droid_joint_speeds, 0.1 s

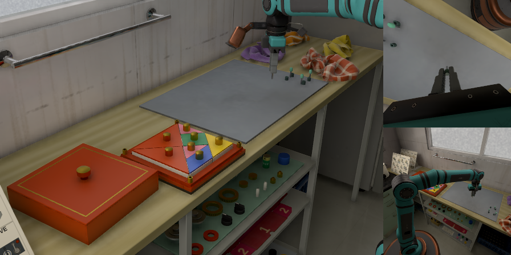R joints 30 9 94 0 77 -67, 649 -346 920, 0 0 -100, -60 80 0, 11. Base. Camera -25 1103 1507, 51 -73 -46, -82 -57 1

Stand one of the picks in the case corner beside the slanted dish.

[-0.33, -0.23, 0.28, -0.04, -0.05, 0.49, 1.00, 0.000, 0.000, 0.00]
